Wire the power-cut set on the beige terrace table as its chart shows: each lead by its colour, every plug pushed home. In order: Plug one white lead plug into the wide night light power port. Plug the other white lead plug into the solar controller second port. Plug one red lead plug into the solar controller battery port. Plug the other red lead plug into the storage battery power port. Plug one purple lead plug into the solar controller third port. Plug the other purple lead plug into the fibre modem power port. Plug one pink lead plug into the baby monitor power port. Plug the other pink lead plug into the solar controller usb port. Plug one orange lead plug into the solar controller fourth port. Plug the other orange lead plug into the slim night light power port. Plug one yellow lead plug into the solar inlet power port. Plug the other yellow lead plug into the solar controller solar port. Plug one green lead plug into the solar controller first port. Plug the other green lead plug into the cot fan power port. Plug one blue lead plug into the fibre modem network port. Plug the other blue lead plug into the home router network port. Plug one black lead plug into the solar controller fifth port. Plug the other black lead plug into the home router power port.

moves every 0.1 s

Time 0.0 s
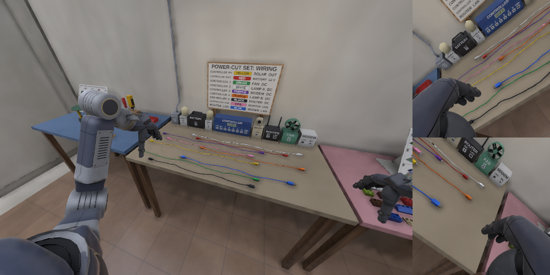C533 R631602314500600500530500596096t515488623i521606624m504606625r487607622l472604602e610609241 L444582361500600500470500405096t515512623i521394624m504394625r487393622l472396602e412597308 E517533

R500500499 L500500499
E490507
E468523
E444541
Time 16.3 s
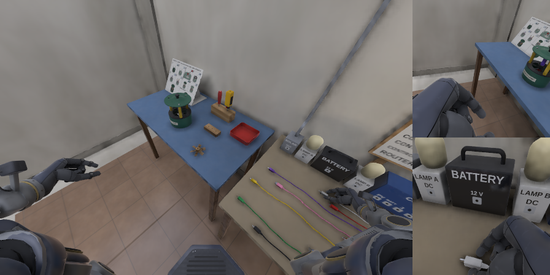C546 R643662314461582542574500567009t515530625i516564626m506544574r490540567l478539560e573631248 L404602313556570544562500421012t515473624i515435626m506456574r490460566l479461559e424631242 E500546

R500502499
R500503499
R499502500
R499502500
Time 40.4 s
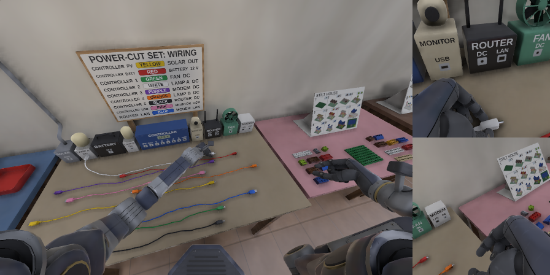C546 R595602311444569545563500578009t515529624i515564626m506543574r490540566l478539559e570632251 L506664377555582516528500404002t516467624i516443625m506456574r490460566l479461559e436623282 E500546

Lt500492497i500507497m500500497
L498495499t500491498i500508498m500500497r500500497l501499497
L495486498t500492498m500500497r500500497
L488476497500498500500t501492498i501508498m500500497l500500498
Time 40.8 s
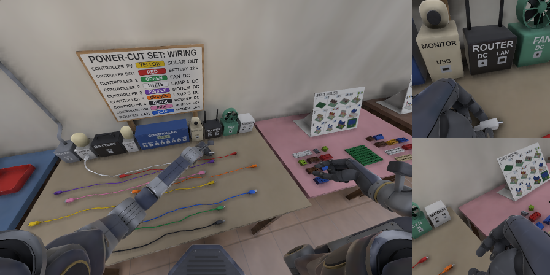C546 R595602311444569545563500578009t515529624i515564626m506543574r490540566l478539559e570632251 L505661377555582516528500404002t515466624i516443626m506456570r490460562l479460556e435623281 E500546

L479469495500493500500m500500497r500500497l500500498e490502492
L469468493500488500500i501509497m500500497l500500498e490505488
L461471492500484500500t501490497i502511496m500500497r500499497l500499498e493507484
L458476492500482500500t501488496i502512495m500500497l500499498e496508483
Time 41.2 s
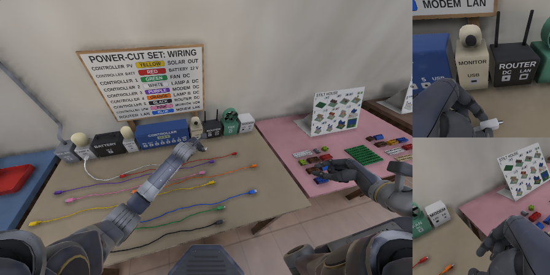C546 R595602311444569545563500578009t515529624i515564626m506543574r490540566l478539559e570632251 L492648375552582525543500410002t515466624i516443626m506456566r490460559l479460553e431625276 E500546

L458481493500481500500t502486496i503513495m500500497l500499498e498507485
L459486494500481500500t502484495i503514494r500499498e500506487
L461489494500481500500t502483494i503516494m500499498l500499499e501504489
L463492495500481500500r499499499e501503492
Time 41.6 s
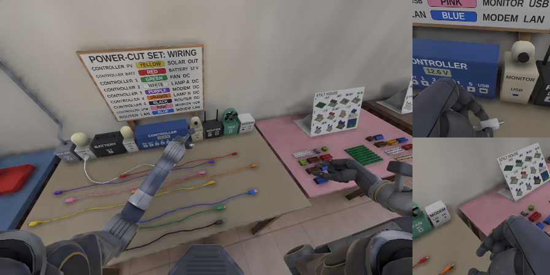C546 R595602311444569545563500578009t515529624i515564626m506543574r490540566l478539559e570632251 L474641373543582538567500426001t515466624i518443625m506456563r490459556l478459551e431628270 E500546

L464494496500481500500r499498499e501502495
L466496496500481500500t502487496i501514495e501502497
L468497497500481501500t502485495i501516493
L470498498500481501500i501517493
